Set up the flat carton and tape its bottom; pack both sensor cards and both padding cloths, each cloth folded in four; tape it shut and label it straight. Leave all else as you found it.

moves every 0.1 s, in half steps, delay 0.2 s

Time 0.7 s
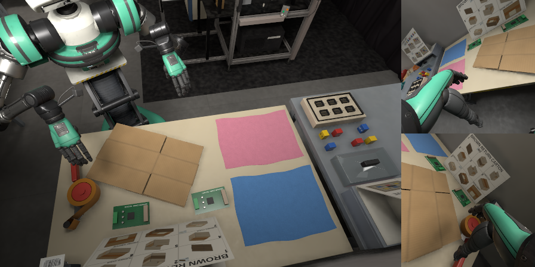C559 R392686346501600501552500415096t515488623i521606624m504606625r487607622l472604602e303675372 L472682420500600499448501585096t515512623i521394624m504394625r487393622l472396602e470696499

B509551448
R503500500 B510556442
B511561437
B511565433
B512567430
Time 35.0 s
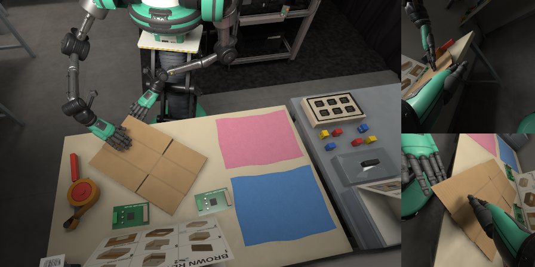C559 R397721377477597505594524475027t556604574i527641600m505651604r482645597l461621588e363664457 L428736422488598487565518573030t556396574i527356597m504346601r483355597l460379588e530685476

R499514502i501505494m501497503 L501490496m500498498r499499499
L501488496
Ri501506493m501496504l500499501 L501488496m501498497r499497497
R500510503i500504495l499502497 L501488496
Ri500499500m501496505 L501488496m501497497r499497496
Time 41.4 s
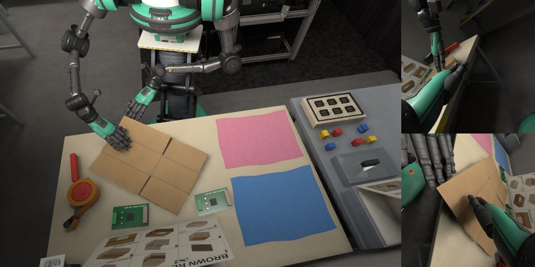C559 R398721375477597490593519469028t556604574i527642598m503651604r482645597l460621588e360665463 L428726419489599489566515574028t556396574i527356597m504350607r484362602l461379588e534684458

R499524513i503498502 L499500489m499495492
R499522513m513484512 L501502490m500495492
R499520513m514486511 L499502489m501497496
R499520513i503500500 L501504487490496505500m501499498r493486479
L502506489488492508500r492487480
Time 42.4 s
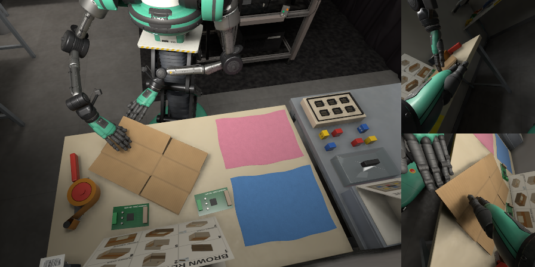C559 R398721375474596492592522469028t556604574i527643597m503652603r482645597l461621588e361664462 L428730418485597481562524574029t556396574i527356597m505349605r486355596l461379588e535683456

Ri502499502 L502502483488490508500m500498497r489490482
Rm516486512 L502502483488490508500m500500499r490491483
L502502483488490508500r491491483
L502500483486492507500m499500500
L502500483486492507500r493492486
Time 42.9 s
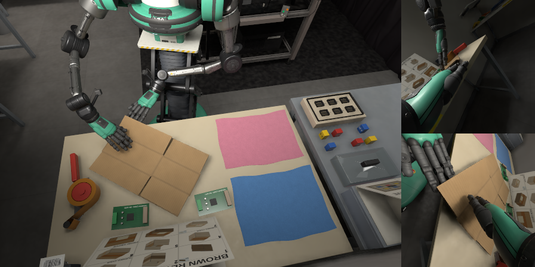C559 R398721375474596492592522469031t556604574i528645595m504654601r482645597l461621588e361664462 L428733416481594473556533576029t556396574i527356597m505347602r481353595l461379588e535684460

Ri501497503 L502498483488492508500r494492486
Rm516484514 L503498481488490508500m499499498r494492486
Ri500496505 L503498481488490508500m499498497r495490483
L504500480489490506500m499497497
Ri500495507 L503498479489490506500r494491485l500501501
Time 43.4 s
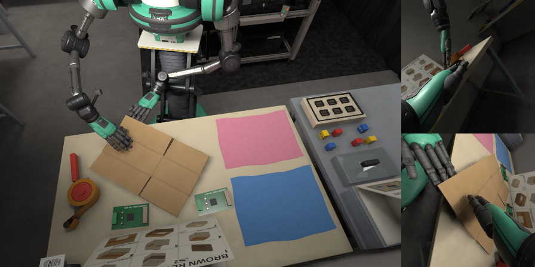C559 R398720375475596492592522469031t556604574i528646593m504655600r482645597l461621588e361664462 L427734413477591464550542576029t556396574i527356597m505348604r481354596l461379588e534684463

Rm516482516 L504496477489490506500
Ri501495506 L504496477489490506500m499498498r493492486l499498497
Ri501494507 L504496480489492506500m499499498e492502512
Ri501493507 L506494481492494506500m499499499r493491486l499496495e495502512
Ri500493508l500499501 L506492481493494505500r493490484e500502503
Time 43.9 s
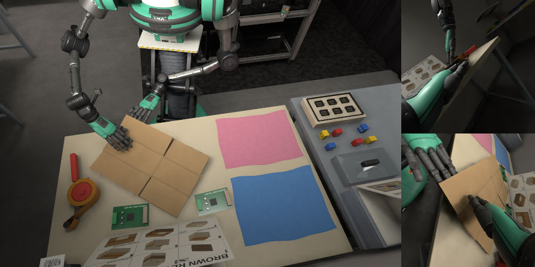C559 R399720375475597492593521469031t556604574i527646594m504655600r482645597l461621588e361664462 L427735410476586456543551575030t556396574i527356597m505347603r482354596l461381590e532685464

Rl499502497 L510492479m499497496r493490485e504500495
Ri501494506 L511490481m498500499r493491487
Ri501493507 L514490481m498497495
Ri501494505 L514490483m498495493r492490484
Ri501494505m515484513 L514490483i499499498m499494491r492489484
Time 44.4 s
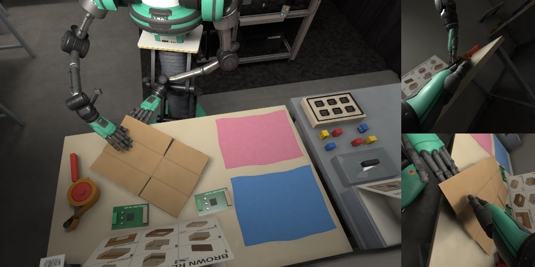C559 R399720375476597492593521469030t556604574i527644597m505654602r482645597l460620588e361665462 L429735408475585453541553574028t556396574i527357597m504350607r483357600l460380588e532685465

Ri501496502 L514490483m499494490r492488482
Ri501497501l500502497 L514490483m499493490
Ri501498501m514483513 L515490486m498493489r493489482
Ri502496502m514481515 L515490486m498492489
Ri502495505m514479517 L515490486i500500501
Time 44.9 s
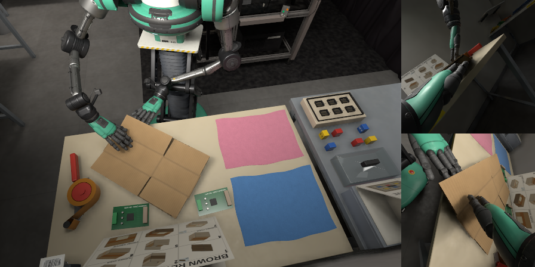C559 R399720375476597492593521469031t556604574i526645594m505655599r482645597l461621588e361665462 L431735406475585454541553574028t556396574i527356596m505350605r482354597l460379588e534684465

Ri502494507m514480517 L516490485m496492490r495493488
Ri502494508m514481517 L516490485m495491489r495494488
Ri502493509m514480518 L515490486r496494489
L515490486497496503500m494491489
Ri502492510m513479519 L515490486r497495490
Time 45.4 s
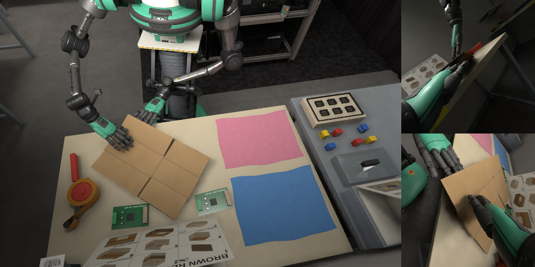C559 R399720375476597492593520469033t556604574i527647591m505657597r482645597l461621588e361665462 L434735405475585454542553574029t556396574i526356597m507349603r480353595l460379588e537684464

Ri502490511 L515490486m493492490r498495490
Rm513478520 L515490486r498495490
Rm513477520 Lm492493491r498495490
Ri502491510m512476521 Lm493492490r498496490
Ri502491510m512475521 L505490491m493492490r498496491
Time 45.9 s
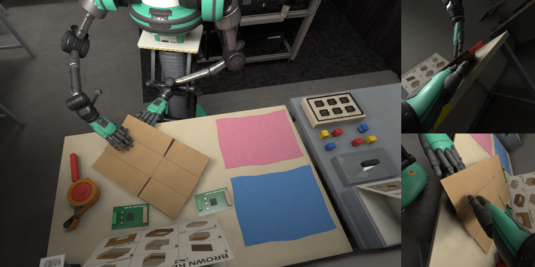C559 R399720375476597492593520469032t556604574i527645594m505656599r482645597l461621588e361665462 L437735404475585454542552574029t556396574i526356597m506349604r481354596l460379588e539683464

Ri502491510m512475521 Lm493491489r498494488l500501500
Rm511475521 Lr497490483
Rm511475521 Lm495492489r497492489l500498497
Ri502491509m511475520 Lm496493490
Ri502491509 Lm497495492
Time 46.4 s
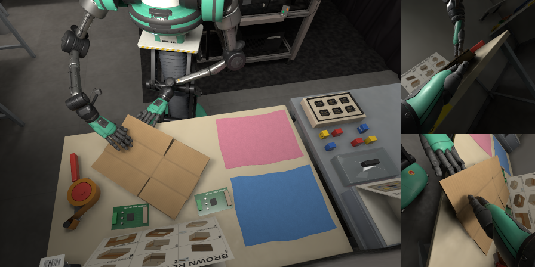C559 R399720375477597491593520469030t556604574i527644596m505654601r482645597l461621588e361665462 L437736404475585454542552575030t556396574i526356597m502346602r483355595l461382591e539683464

Ri502491509m511476519 Lm498496494r496493491l499497496
Ri502491509 L502490491m498493489r496493491
Ri502491509m510476519 L502494491m499492488r495492491
L505498491
L505500491m500492487r494491488
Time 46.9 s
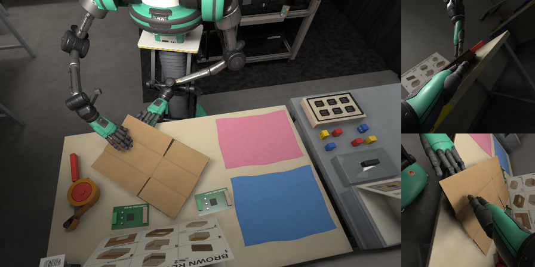C559 R399720375477597491593520470029t556604574i527643597m505653602r482645597l461621588e361665462 L437736404475585454541552575029t556396574i526356597m502348604r484356596l461380589e539683464

Rm510477517 L506500490m499491486r494493490
Ri502494507m510478517 L506498490m499491486r494494491
Ri502495506m510479516 L506498490m498491485
Rm509480515 L506496490m497491485r495494492
Ri501496504m509481514 L508494488m496492485
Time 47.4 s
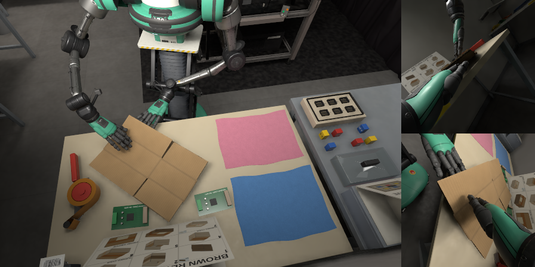C559 R399720375476597492593521470026t556604574i527640601m505651605r482645597l461621588e361665462 L438738403475585454541552574029t556396574i526356597m505348604r482355597l461380589e539683464

Ri501497503m509482514 L512492486m496492484
L513492485m496491484r496494491
Ri501497503m509482514 L512492486m496488482r498495492
Ri501497503m509483514l500499500 L512492486m495487480r499497494
Ri502497502m509483514 L512492486m494487481r500498496
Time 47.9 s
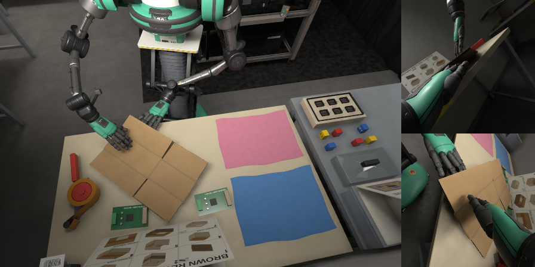C559 R399720375476597492593521470028t556604574i527641600m505652604r482645597l461621588e361665462 L439738402475585454542553574028t556396574i526356597m506349602r479351592l460380589e540683464

Ri502497503l499502497 L512490486m493490488r501500500
Ri502497502l499504495 L512490486r502502503
Ri502496503 Lm492492490
Lr501501502
Ri501496504 L504492493m492491488
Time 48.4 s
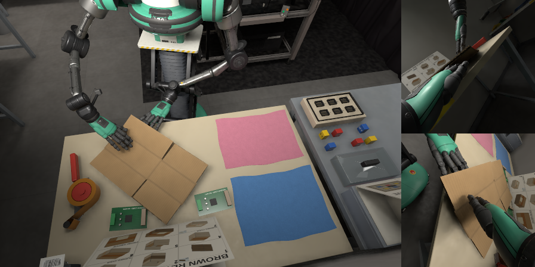C559 R399720375475597492593521470029t556604574i527643597m505653602r482645597l461620589e361665462 L441738401475585453542553574029t556396574i526356597m506347601r481352592l460380588e541682463

Ri501495504 Lm492489485r501502503
Ri501496504 Lm492489486r501503504
Ri501496504 Lm492490486
Ri501497503 Lm492491488
Ri501497504 Lm492491487
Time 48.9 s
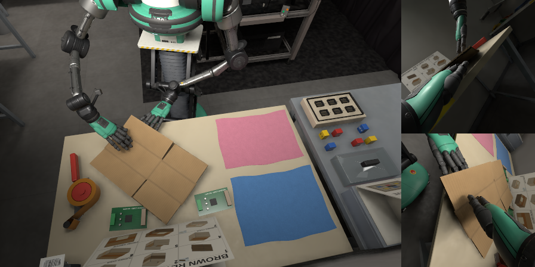C559 R399721375475597492593522470029t556604574i527642597m505653602r482645597l461620589e361665462 L441738401475585453542553574030t556396574i526356597m505347602r482354597l460379588e542682463

hold
R491520511
R491518511 Lm493490485
Ri501498503m509482516 Lm493489484
R494516510
R494516510i501499502
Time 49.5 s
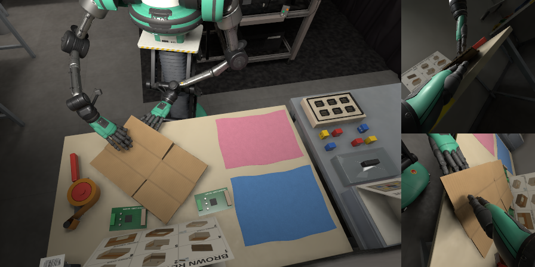C559 R399721375475596492593522470029t556604574i527642598m505653602r482645597l461620588e361665462 L441738401475585453541553574029t556396574i526356597m504348604r482355598l460379588e542682463

R494516510
R492516509 Lm494489484
Ri501499501m508482515
Lm495489484
Lm495489483
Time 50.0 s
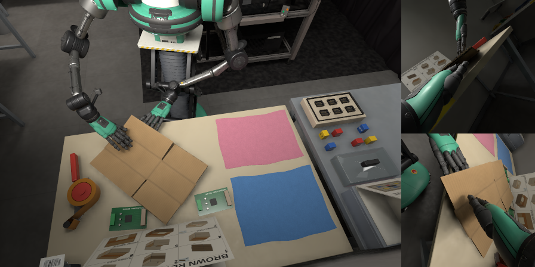C559 R398720376474596493593523470029t556604574i527643598m505653602r482645597l461620588e361664462 L441738401475585453541553574029t556396574i526356597m503347603r482355598l460379588e542682463

Ri501499500
Ri501500500m508483515 Lm495490484 B496499500
Lm495492487 B485495500
Ri501500500 Lm495492488 B471491500
Ri501499501m508483515 Li500499499m496488480l500498497 B463488500
Ri501499500 Ll500501500 B464489500
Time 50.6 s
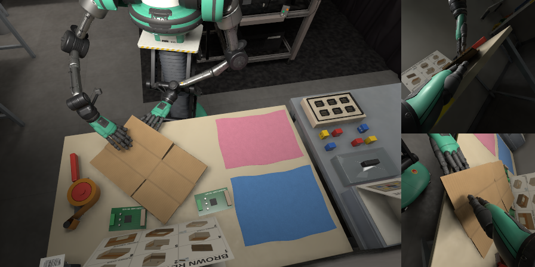C559 R398721377474596493593523471029t556604574i527643598m505653602r482645597l461621588e360664464 L441739402475585454541552575029t556396574i526356597m503348605r482355598l460379588e541682465

Ri500500499m508484513 Li501498497m496487479 B473492500
Rm508485513 Lm497487479l499497496
Ri499501499
Rm507486512 Li500498498m497488479
Rm507486512 Li500499498m499489480
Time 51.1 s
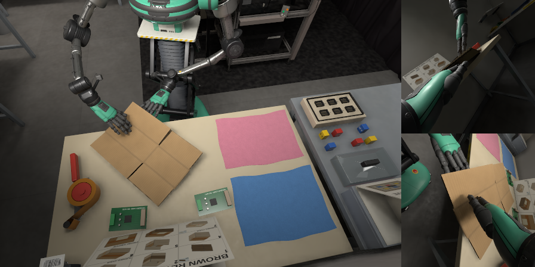C559 R395719395474596492593523470028t556604574i527642597m505652604r482645597l461621588e358664479 L438738420475585453541553574029t556396574i527357598m503348604r482355598l461381590e539682481

Li500498498m500489481l500498497
Rm507487511 Li500500499m501489482
Lm501487481
Lm502487479
Lm502490486
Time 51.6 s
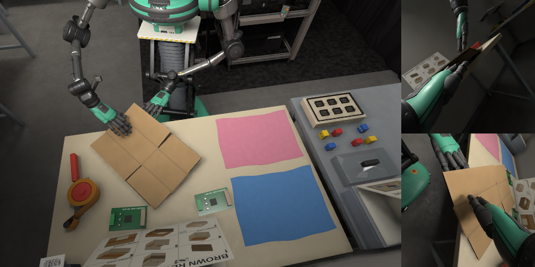C559 R395720393474596492593522470029t556604574i527643597m504653603r482645597l461621588e358664479 L439738418475585454540553575029t556396574i527356596m501348601r482355598l461379588e539682480

Lm503488481
Rm507486513 Lm503491488
Lm504491488
R498522509 L501494498498502499500m504491489
R498524509 L503498500500504497500
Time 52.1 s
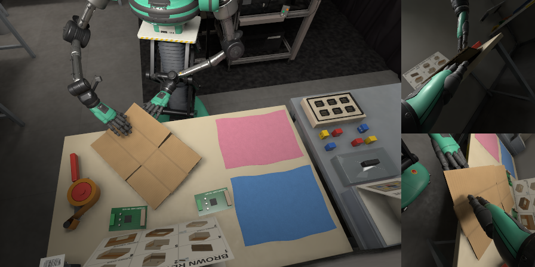C559 R395720393475596492593522471029t556604574i527643597m505653602r482645597l461621588e357664479 L439738417475585454540553575030t556396574i527357596m502347599r482355598l461380588e539682480

R498526509 L507500498501506496500
R498528509 L508502499505508494500m503491488
R498526509m507487512 L511504499507508492500m502490487
R498526509 L514504499508508494500
R496524507 L513500501507508495500m500493490
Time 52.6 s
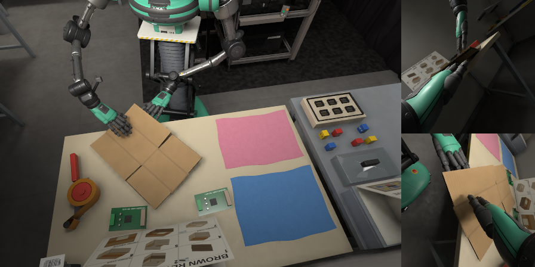C559 R395721393474596492593522471029t556604574i527643597m505653602r482645597l461621588e358664479 L441739418476587457543549575030t556396574i527357596m505346601r482355598l461380588e541681480

R496522507m507488512 L514498502507508495500m498494491
L514498502504506495500
L517498502503506497500m497494491
Rm507487512 L517498504501506498500m497495492
Rm506486514 L517496504500506500500m497496493
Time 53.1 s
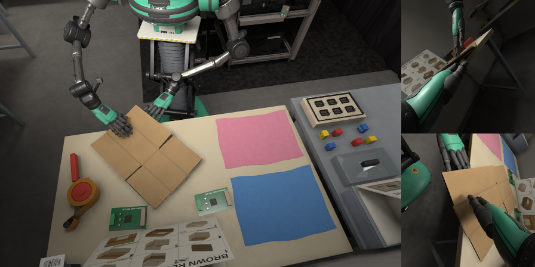C559 R395722393474596492593523471030t556604574i527643597m505654601r482645597l460621588e358665479 L444741419478591465551541575031t556396574i527357596m507344599r482355598l461379588e545679477

L516494503499506502500m497496494
Rm506486513 L516496503499506502500m497495493
R495516506m505488512 L516496503500506500500
Rl500499500 L516496503500506500500m498495494
R495516506m505486513 L516496503500506500500
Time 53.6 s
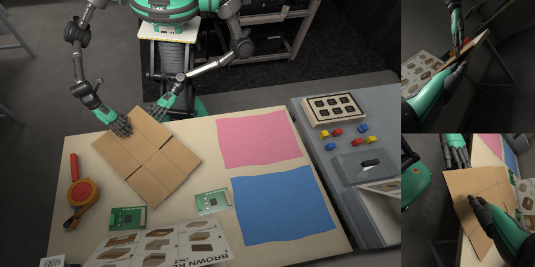C559 R395723393473596493593523471030t556604574i527643597m505655601r482645597l460621588e358665479 L448741420477592468556539573031t556396574i527357596m505344599r482355598l461379588e550677475

Rl500502497 L516496506500506500500m498497496
Rl499504495 L517496504500506500500
Rm504485513 L516496503500506500500m499498496
Rm504486513 L516496503500506500500m499496495
L516496503500504500500m499496494
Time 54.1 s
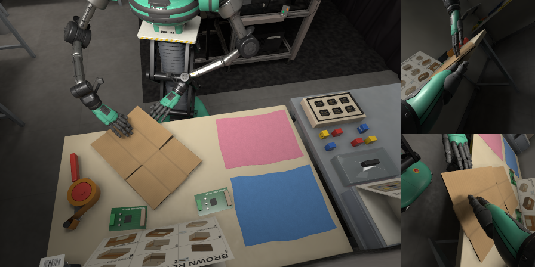C559 R395723393473596493593524472029t556604574i527643597m506653602r482645597l461620589e358665479 L452740421477593471561537570030t556396574i527357596m504345601r482355597l461379588e555673474

Rm503486513 L515496505500504500500
Rm503487512 L513496503502506501500
L511498502m500496496
L507498501500502500500m500497496
Rm503488512 Lm500497496
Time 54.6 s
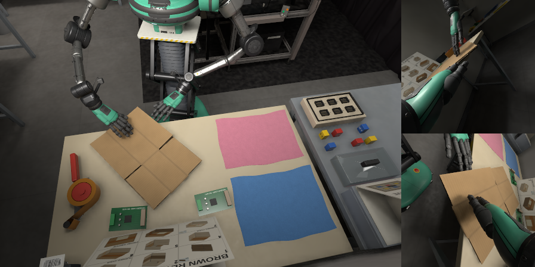C559 R395723394473596493593524472029t556604574i527643597m505652603r482645597l461620589e358665479 L456740423476593473565536567030t556396574i527357596m503346601r482355597l461379588e559670473

L500500500m501498498
Rm503488511 Lm501497497
Lm501499499
Rm502489511 Lm501500499
Lm501501500
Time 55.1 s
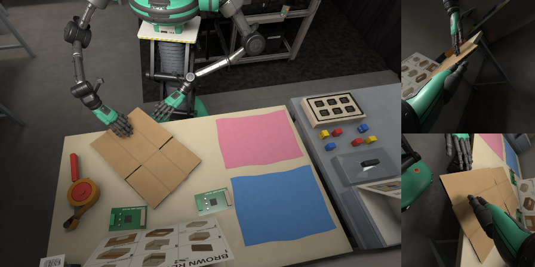C559 R395723394473596493593524472029t556604574i527643597m505653603r482645597l461620589e358665479 L457740423476593474565535567031t556396574i527357596m504344599r482355597l461379588e560669473

Rm502489510 Lm501502502l500501500
Rm502490510 Lm500500499
Lm500501500l499498497
Rm503489510 L506498500m500501500l499496495
Rm503489510 L511494499500498500500m500501500
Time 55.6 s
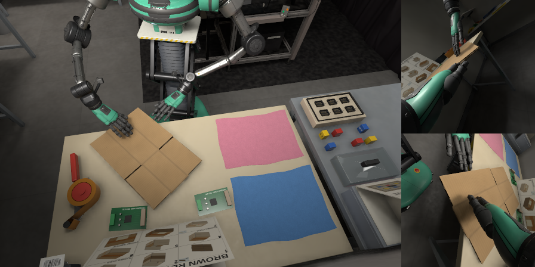C559 R395723394473596493593524472029t556604574i527643597m504653603r482645597l461620588e358665479 L457740423476593474565536567028t556396574i527357596m505349606r482355597l461381590e560669473

L520488496500496503500m500495494
L527486494500496503500
Rm502490510 L528490492499496502500e521482503
L526492491499494502500
L526496488m500501500
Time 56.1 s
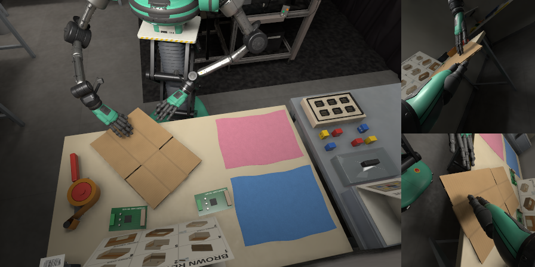C559 R395723394473596493593525472029t556604574i527643597m505653602r482645597l461620588e358665479 L461738422475593473564537568028t556396574i527357596m505350607r482355597l461380589e563667474

L525500487
R495512503 L523502483m500497496
L524502481
L524500478
L523500477
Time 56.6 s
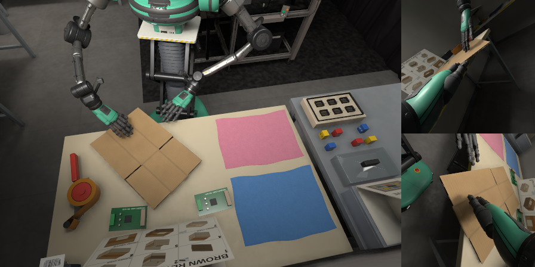C559 R395723394472596493593525472029t556604574i527643597m504653602r482645597l461620588e358665479 L467737419475593472561538569027t556396574i527357596m505353609r482355597l461380589e567664474

L522502474
L524502473
L519502472
L516502472
Rm503490510 L513502479
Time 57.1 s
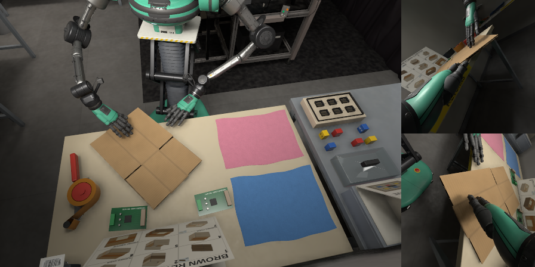C559 R395723394472596493593525472029t556604574i527643597m504653602r482645597l461620588e358665479 L473737413475593472562537569028t556396574i527357596m505350607r482355597l461380589e569661473

L509502484
hold
L501500496
hold
hold
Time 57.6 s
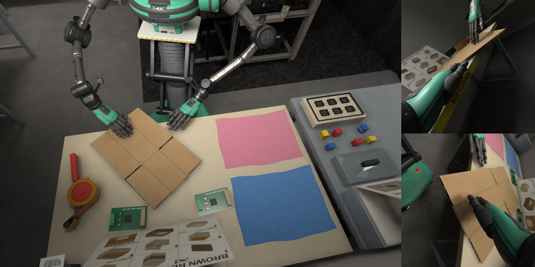C559 R395723394472596493593525472029t556604574i527643597m504653602r482645597l460620588e358665479 L476737408475593472562538569028t556396574i527357596m505350607r482355597l461380589e569660472

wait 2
L500504500
hold
L498504499
L498504499
hold
L500504500
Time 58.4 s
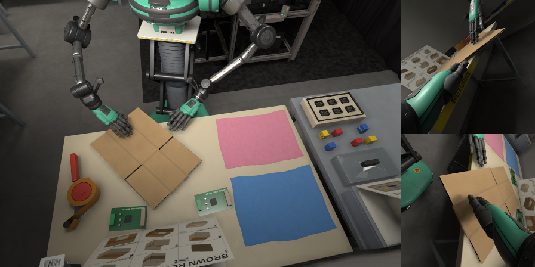C559 R395723394472596493593525472029t556604574i527643597m504653602r482645597l460621588e358665479 L476738408475593472561538569028t556396574i527357596m505350607r482355597l461380589e569660472

hold
Rm502490511 L498504499m500496495
L498504499
Lm499496495
Rm502491509 L501504498m499497495
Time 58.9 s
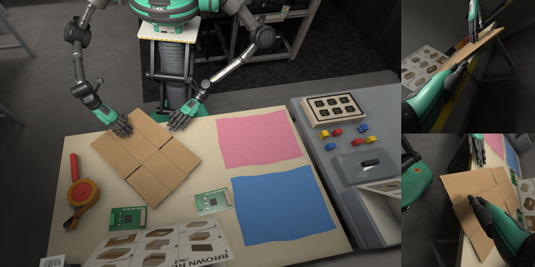C559 R395723394472596493593525472029t556604574i527643597m504654602r482645597l460621588e358665479 L476739408475593472561538569028t556396574i527357596m505350606r482355597l461380589e569661472

Rm502491510 L501504498m500497495
L498504499m500499498
Rm502491509 L498506499m500498497
Rm502491509
R498500499500500500500m502490510 L500500500m500498496
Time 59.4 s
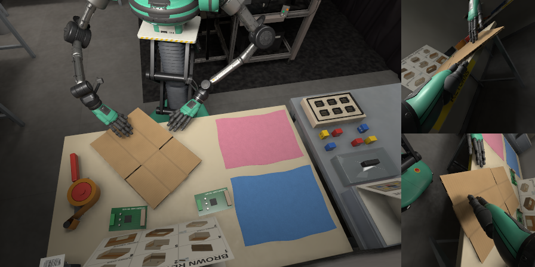C559 R395723394472596493593525472029t556604574i527643597m504654602r482645597l460621588e358665479 L476740408475593472561538569029t556396574i527357596m504348604r482355597l461380588e568662473

R498502499m503492508 Lm500498496
Rm502494505 Lm500498496
Rm501497502 Lm500498495
Rm500498501
Rm500498500 Lm500497495
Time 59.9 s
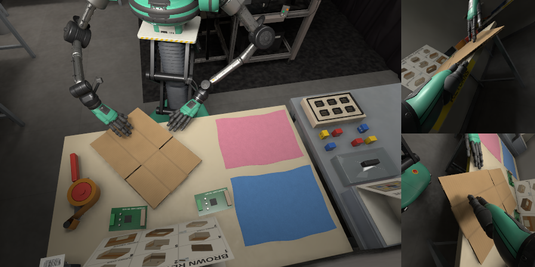C559 R396722393475597492594522472026t556604574i527643597m506646610r482645597l460621588e358665480 L476740408475593472561538569029t556396574i527357596m504347603r482355597l461379588e568662473

Rm500500498 Lm500500501
Rm500502496 L498498496m500502504
Rm500502496 L497498495m500502504
Rm500501496 L495498493
Rm500503496 L495498496
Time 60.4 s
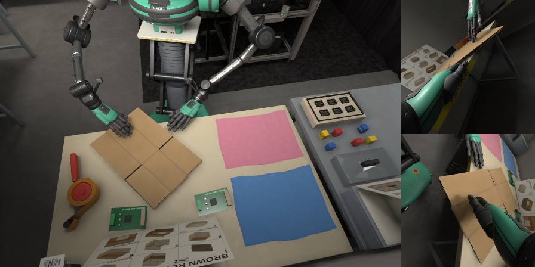C559 R395723394474596492593523472027t556604574i527643597m505649607r482645597l460621588e358665479 L476740408475593472561538569030t556396574i527357596m504346601r482355597l461379588e568662472

Rm500503496l500499500 L495498496
Rm500505495 L495498496
Rm500504496l500502497 L495500493
Rm500500501l499504495 L495500493
Rm500498503 L494500495
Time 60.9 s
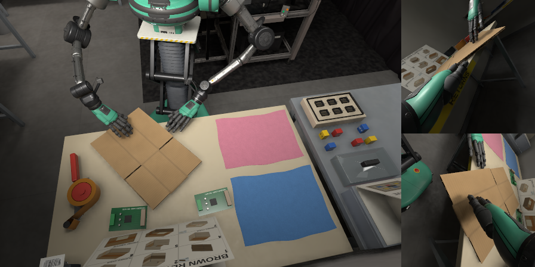C559 R395723394473596493593524472029t556604574i527643597m505653600r482645597l461619590e358665479 L475739407475593472561537569030t556396574i527357596m504346602r482355597l461379588e568662471

Rm500497504 L495498496m500503502
Rm500498503 L495498496
Rm500498503 L495500496m500501500
Rm500499501 L494502495m500498498
Rm500498503 L495500493m501499499
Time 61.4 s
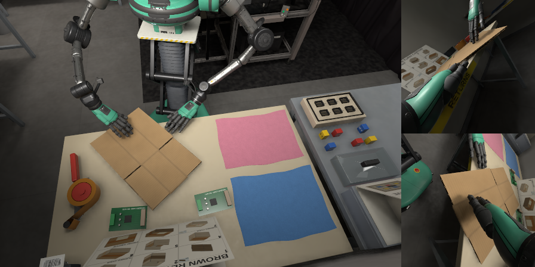C559 R395723394473596493593524472030t556604574i527643597m505654600r482645597l460620589e358665479 L474739406475593472561538569029t556396574i527357596m504348604r482355597l461379588e567662470

Rm501498503 L495500493m501499499
Rm501499502 L495500493m501498498
L494500495m502498498
L494498495
L494498495
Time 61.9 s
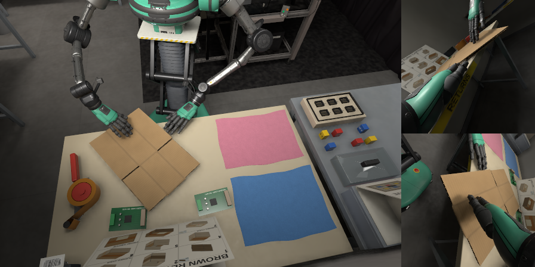C559 R395723393473596493593524472029t556604574i527643597m504653603r482645597l460620588e358665479 L473739404475593472561538570029t556396574i527357596m503347603r482355597l460379588e566663469

Rm502500500 L494500495m502498498
L494500495m502498498
Rm503500499 L494500495m503498498
L494500495m503498497l500501500
L494500495
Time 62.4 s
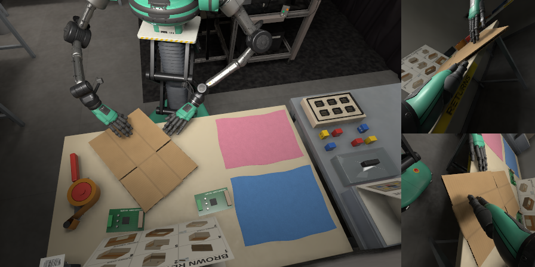C559 R395723393473596493593524472029t556604574i527643597m503653603r482645597l460620588e358665479 L472739403475593472561538570030t556396574i527357596m504347602r482355597l460379588e565664468

L497498495l500498497
Rm502500500 L497498495l499496495
L495500493
L495500493
L495500493
